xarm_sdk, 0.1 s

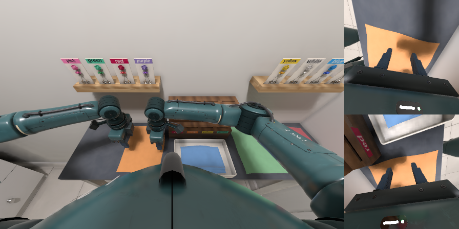R 368 54 73, -1 0 -100, -100 7 1, 50. L 374 200 77, 1 0 -100, 100 -5 1, 50. Base. Head 0 48. Camera 108 0 544, 67 0 -74, 0 -100 0
right.set_servo_cartesian([368.2, 53.7, 72.8, 179.6, -0.1, -93.8])
right.set_gripper_position(390)
left.set_servo_cartesian([374.3, 200.3, 76.6, 179.6, 0.2, 87.4])
left.set_gripper_position(386)
base.move(0.0, 0.0, 0.0)
head.move(0.0, 47.9)

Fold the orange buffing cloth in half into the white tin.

right.set_servo_cartesian([372.2, 65.6, 42.8, 179.8, 0.2, -93.8])
left.set_servo_cartesian([378.3, 212.3, 46.6, 179.6, 0.2, 87.4])
base.move(-0.1, 0.1, 0.0)
head.move(0.0, 47.7)
